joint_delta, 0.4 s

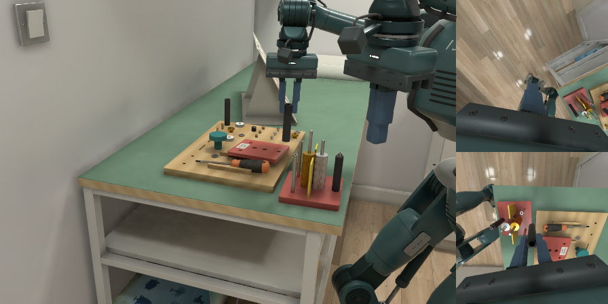R joints 106 36 -91 111 -75 93 -1, 395 -110 1015, 0 -1 -100, 97 -22 0, 18. L joints 129 63 -104 108 -67 105 64, 389 306 1103, 0 0 -100, 32 -95 0, 0. Torso joints 356. Base. Camera 673 837 1310, -13 -91 -39, -99 14 1

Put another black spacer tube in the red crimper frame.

R484430507494489482487492 L500500500500500500500501 B500500500
